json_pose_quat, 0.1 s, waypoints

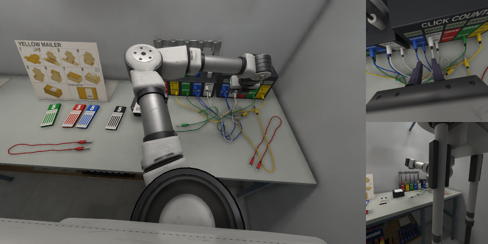R 773 -216 131, 49 1 -87, 5 -100 1, 24. Base. Head 4 54. Camera 243 5 585, 59 4 -81, 6 -100 0
{"arm": {"position": [0.773, -0.216, 0.131], "rotation": [0.001, -0.967, -0.024, -0.254], "gripper": 0.024}, "base": [0.000, 0.000, 0.000], "head": [0.063, 0.944]}

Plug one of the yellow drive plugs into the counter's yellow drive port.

{"arm": {"position": [0.755, -0.309, 0.119], "rotation": [-0.007, -0.967, -0.001, -0.254]}, "head": [0.060, 0.942]}
